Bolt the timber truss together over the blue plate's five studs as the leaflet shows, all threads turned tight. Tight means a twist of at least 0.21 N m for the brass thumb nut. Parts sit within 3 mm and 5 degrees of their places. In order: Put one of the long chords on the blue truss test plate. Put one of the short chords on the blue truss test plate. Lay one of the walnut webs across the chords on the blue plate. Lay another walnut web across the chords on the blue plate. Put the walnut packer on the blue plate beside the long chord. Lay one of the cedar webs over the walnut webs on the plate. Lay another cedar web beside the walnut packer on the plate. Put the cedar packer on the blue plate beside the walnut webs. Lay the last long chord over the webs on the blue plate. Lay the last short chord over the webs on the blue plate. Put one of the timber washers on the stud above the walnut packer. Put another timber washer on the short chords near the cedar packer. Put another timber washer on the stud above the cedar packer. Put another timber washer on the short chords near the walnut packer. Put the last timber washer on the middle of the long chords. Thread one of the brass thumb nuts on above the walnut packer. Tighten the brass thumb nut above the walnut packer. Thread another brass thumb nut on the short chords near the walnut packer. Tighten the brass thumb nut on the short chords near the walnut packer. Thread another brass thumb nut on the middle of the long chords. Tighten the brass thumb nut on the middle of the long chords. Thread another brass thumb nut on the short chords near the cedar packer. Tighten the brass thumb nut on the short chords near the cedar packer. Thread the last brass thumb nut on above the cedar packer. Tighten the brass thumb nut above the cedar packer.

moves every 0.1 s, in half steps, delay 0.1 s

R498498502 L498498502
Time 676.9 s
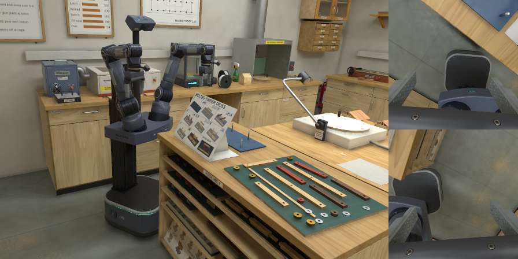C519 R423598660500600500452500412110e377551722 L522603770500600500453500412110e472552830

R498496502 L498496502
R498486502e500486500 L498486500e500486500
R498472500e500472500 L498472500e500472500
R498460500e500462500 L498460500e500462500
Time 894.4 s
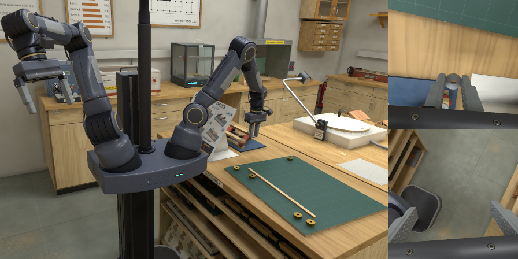C519 R404561456536591480452500412110e391519544 L580639636500600499416500446023e552527587

L450488618502484500500
L445488611502480500500
L438486610502474500500
L434486609500472500500e524542556
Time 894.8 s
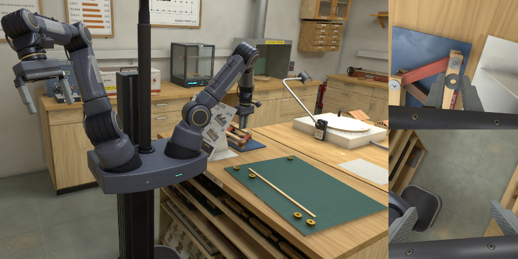C519 R404561456536591480452500412110e391519544 L569637661500600500425500434023e557534597

L432488608500470500500e521548563
L438496600502472500500e511550567
L443504593502474500500
L456516568500480500500
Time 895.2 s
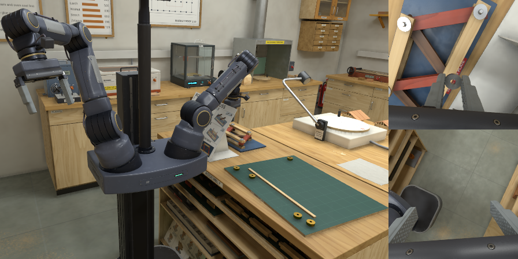C519 R404561456536591480452500413110e391519544 L555636683500600500441500420023e560545612

L475526536500488500500
L490522512
hold
hold
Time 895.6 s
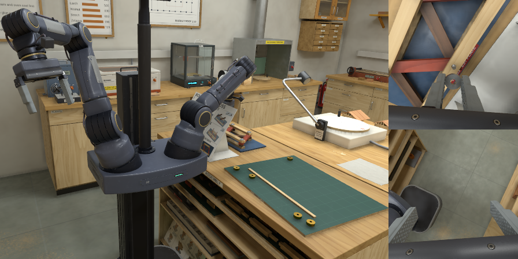C519 R404561456535591480452500413110e391519544 L551640688500600500445500416023e560550617

hold
L501514496
L503532493502500500500
L503540493
L501536496
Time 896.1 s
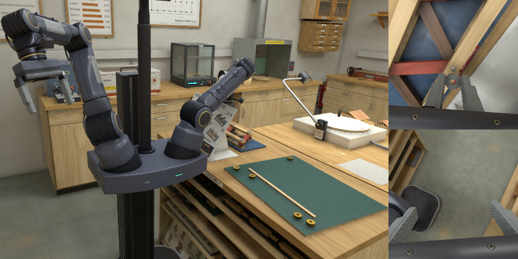C519 R404561456535591480452500413110e391519544 L552645688500600500445500416023e561552618

L498530498
L498522498
L500516498
L500512498
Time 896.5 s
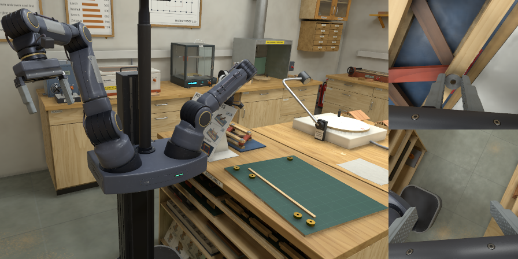C519 R404561456535591480452500413110e391519544 L552651687500600500445500417023e562554620

L500512500
L500512500
hold
L500500498
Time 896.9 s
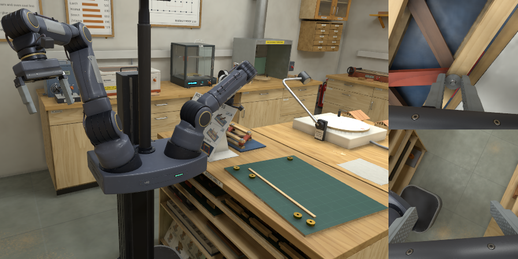C519 R404561456535591480452500413110e391519544 L552654688500600500445500416023e562556620

hold
hold
L500500498500500500517
hold
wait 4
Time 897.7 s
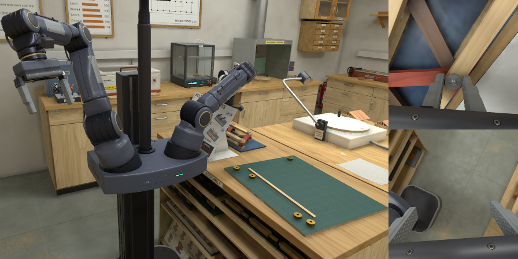C519 R404561456535591480452500413110e391519544 L552654688500600501445501417040e562556620

hold
hold
L500486498
L500464498
L523452493500488500500
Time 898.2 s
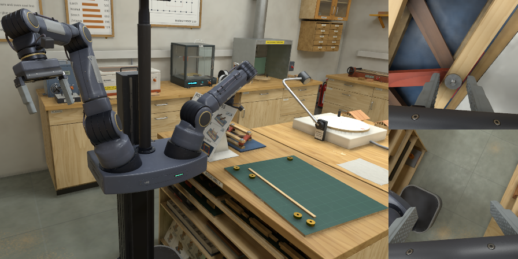C519 R404561456535591480452500413110e391519544 L552652687500600500445500417040e562554619

L564456483500468500500e522492465
L599472476500452500500e534506458
L617488472500444500500e537518462
L619496472500440500500e538528466
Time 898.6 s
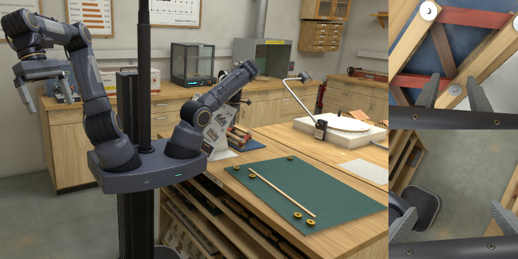C519 R404561456535591480452500413110e391519544 L568644684500600500468501405040e567554611

L625498471500438500500
L623498471500438500500
L623498471500438498500
L620498466500438498500
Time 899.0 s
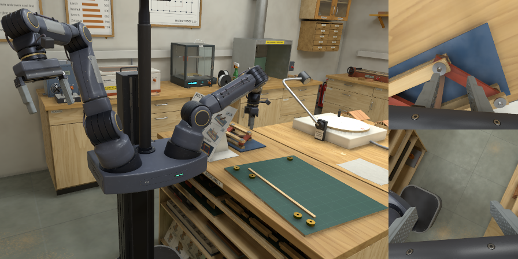C519 R404561456535591480452500413110e391519544 L594644678500600501514501401040e575562606

L616498458500434498500
L607498442500426498500
L588498421500420498500e525520454
L562496404500420500500e523502432
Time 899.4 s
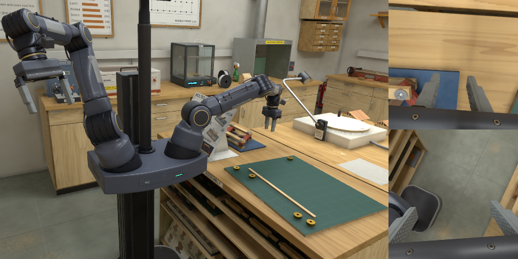C519 R404561456535591480452500413110e391519544 L619644668500600501561500421040e580569600

L543498387500418500500e519486411
L527496380500418498500e511476402
L518498374498416498500
L514498377498418500500
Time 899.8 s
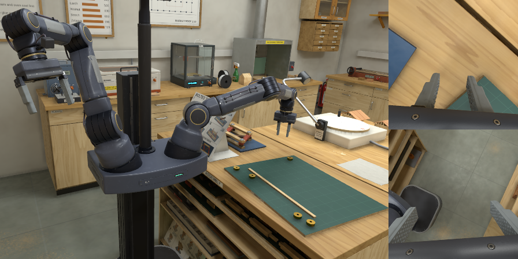C519 R404561456535591480452500413110e391519544 L628644643500600501595500470040e583565579

L514496387500424500500
L511496404500438500500
L505498432500456500500e495500446
L502500461498474500500
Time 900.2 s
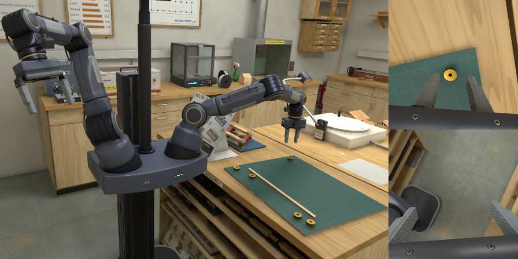C519 R404561455535591480452500413110e391519544 L631643620501600501598499521040e581562563

L501500484498488500500
hold
hold
L498498500500502500500
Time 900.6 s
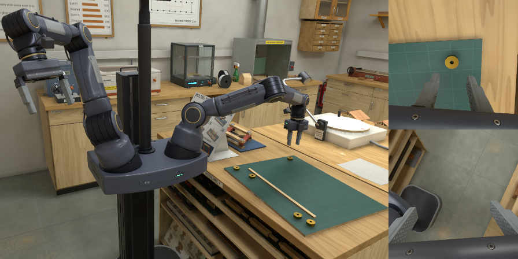C519 R404561456535591480452500413110e391519544 L632644617500600500596500529040e581562561

L496508501
L496524501
L495546503
L495564503
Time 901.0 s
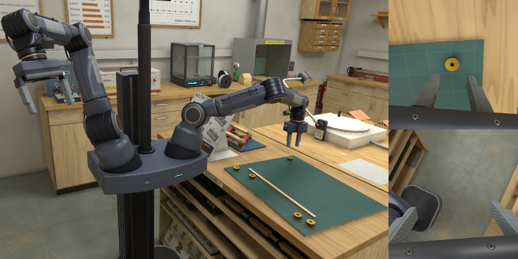C519 R404561455535591480452500413110e391519544 L631649617500600500596500529040e582565562

L495568503
L496560501
L496544501
L496534501
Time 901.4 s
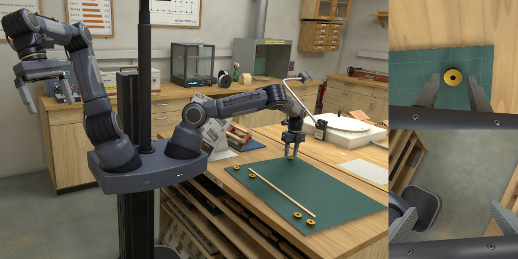C519 R404561456535591480452500413110e391519544 L630662618500600500596500528040e585571563

L498520500e505518497
hold
hold
hold
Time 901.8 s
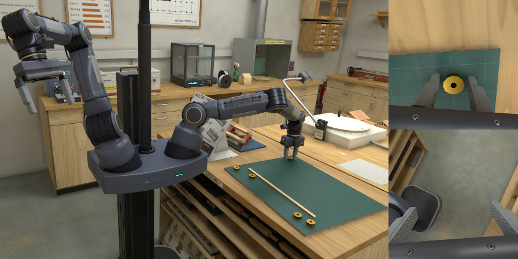C519 R404561456535591480452500413110e391519544 L630665618500600500596500528040e585574563

hold
hold
hold
L498498502
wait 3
L498498500500502500477
hold
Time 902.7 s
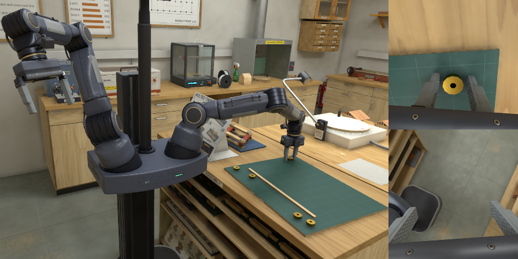C519 R404561456535591480452500413110e391519544 L630665618500600500596500528040e585574563

L498498500500500500500
hold
hold
hold
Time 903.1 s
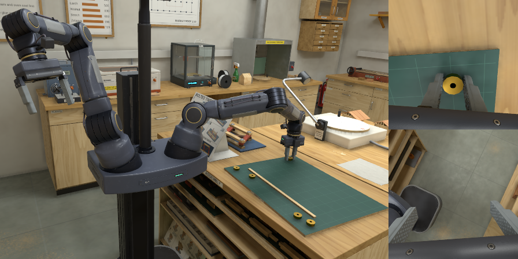C519 R404561456535591480452500413110e391519544 L630665618500600500596500528029e585574563

L498486500
L498466500
L487442498500498500500
L467422496500496500500
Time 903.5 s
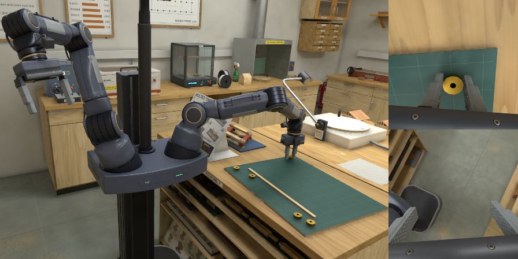C519 R404561456535591480452500413110e391519544 L630661618500600500596500528029e584569562

L440420494500492500500
L411432493500488500500e458428466
L397448494500486502500
L392452499500484502500
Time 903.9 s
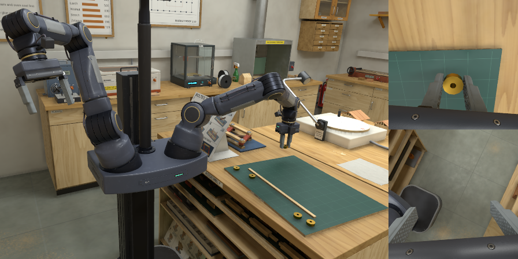C519 R404561456535591480452500413110e391519544 L616645617501600500594499535029e575553556

L391454516500480502500
L397460537498474502500
L404468562500470502500e485472527
L416478582500466500500e505492544
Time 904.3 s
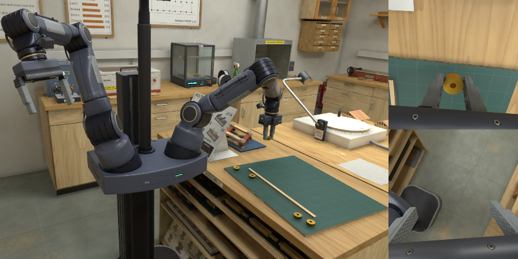C519 R404561455535591480452500413110e391519544 L594636621500600500587500550029e568542558

L429486596500464500500
L439490602500464502500
L442498599500466502500
L449508590500468500500
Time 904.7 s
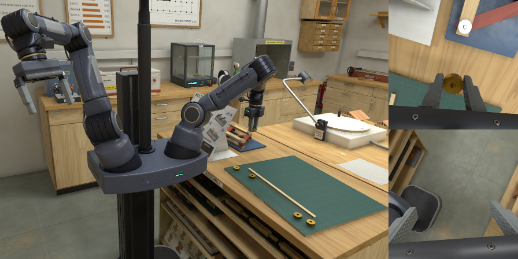C519 R404561456535591480452500413110e391519544 L579634642500600500571500571029e572544573

L459518571502474500500e520534561
L478526541502486500500e519532535
L491522514502494500500
L496510503
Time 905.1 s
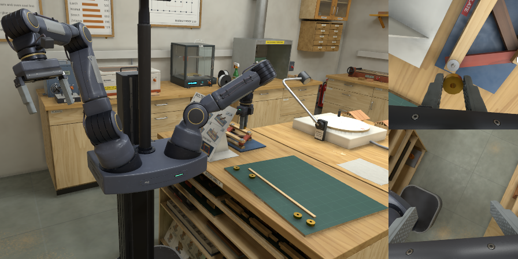C519 R404561456535591480452500413110e391519544 L572638654500600500559500581029e575550582

hold
hold
L499516496
L499532494498500498500
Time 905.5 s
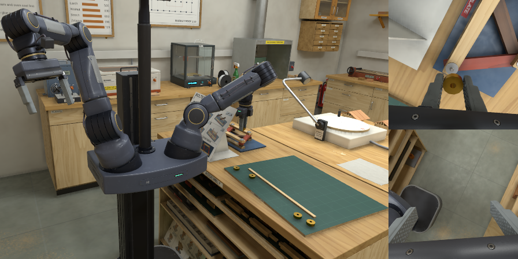C519 R404561456535591480452500413110e391519544 L572639655500600501558499581029e576551582

L499540496
L500536498
L498530498
L498522498
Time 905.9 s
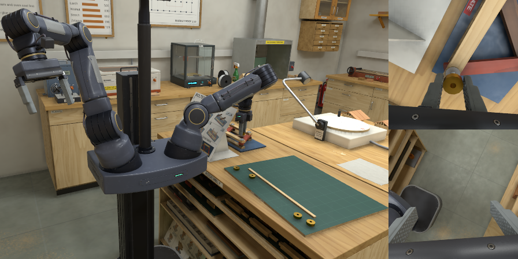C519 R404561456535591480452500413110e391519544 L572648654500600499558500581029e578555585

L498514498
L500510500
hold
hold
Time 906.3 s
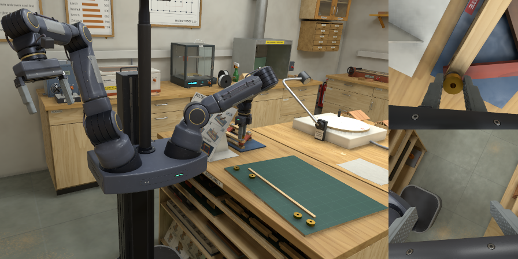C519 R404561456535591480452500413110e391519544 L572651654500600499558500581029e578556585

hold
L500500500500550500500
L500500500502600500500e486480511
L500500500502616498500
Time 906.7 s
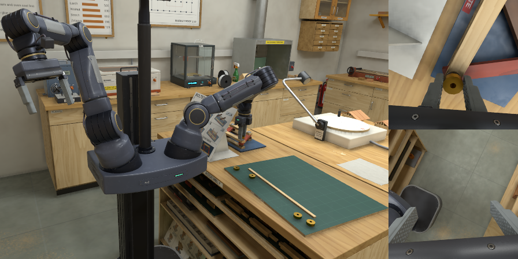C519 R404561456535591480452500413110e391519544 L572651654500600500577500564029e577554586

L500500500502618498500
L500500500502618498500e481474516
L500500500500620498500
L500500498500616500500
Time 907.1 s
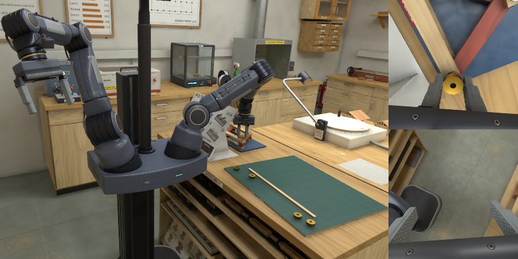C519 R404561456535591480452500413110e391519544 L572651654500600500598500480029e572548590

L500500498502616498500
L500500498500618498500
L500500498500622500500
L499500496500618500500e479482516
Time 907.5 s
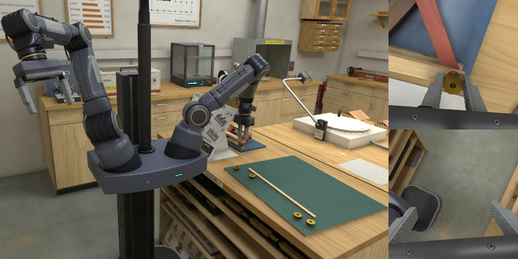C519 R404561456535591480452500413110e391519544 L573651654500600500547500412029e567542594

L499500496500618498500
L497500496502620498500
L498500498502618498500
L498500498502616500500e482490514
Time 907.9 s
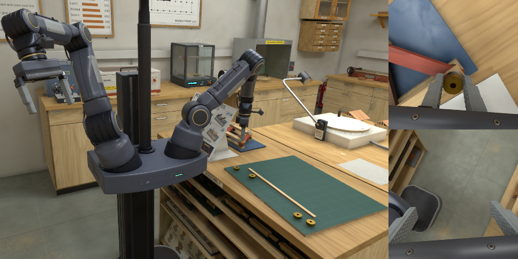C519 R404561456535591480452500413110e391519544 L573651653501600500461500408029e561538598

L498500498502618500500
L496500499502620500500
L496498499502612498500
L498496500500570498500
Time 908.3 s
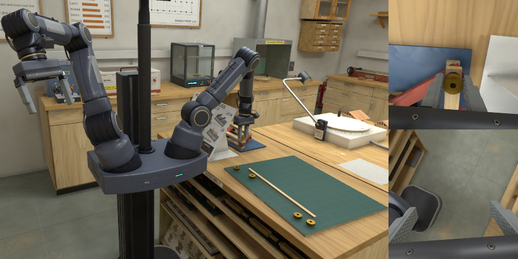C519 R404561456535591480452500413110e391519544 L572652653500600499404500471029e557536601

L498492500
hold
L498492500502500500500
hold
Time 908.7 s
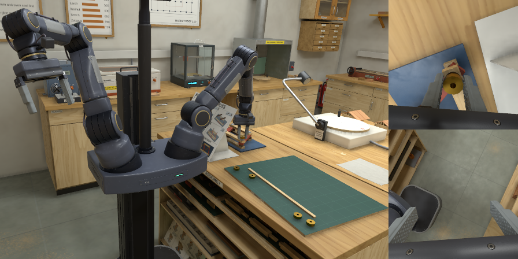C519 R404561456535591480452500413110e391519544 L572652653500600499400500491029e557536602

hold
L498492500500500500510
L498492500500500500509
hold
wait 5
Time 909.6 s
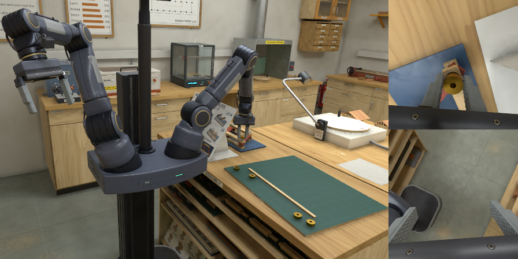C519 R404561456535591480452500413110e391519544 L572651653500600500400500492038e556536602

L499498496500492500500
L499500496500452500500
L500500498500412500500
L500500500500390500500e523514483
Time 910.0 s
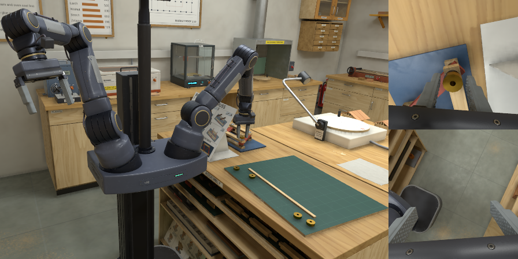C519 R404561456535591480452500413110e391519544 L572651653500600500409500458038e558536600

L498502500498388500500
L500500498498388500500
L498500500500386500500
L500500500500386500500
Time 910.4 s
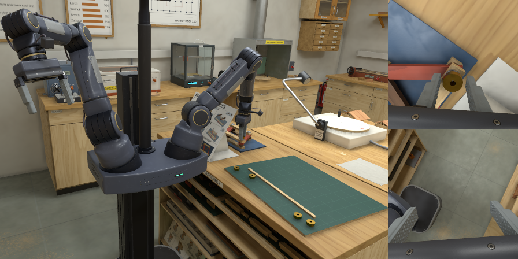C519 R404561456535591480452500413110e391519544 L572651653501600500471500404038e562539597

L500500500498388500500e527520480
L500500500498388502500
L498500500498386502500
L498500498500386500500
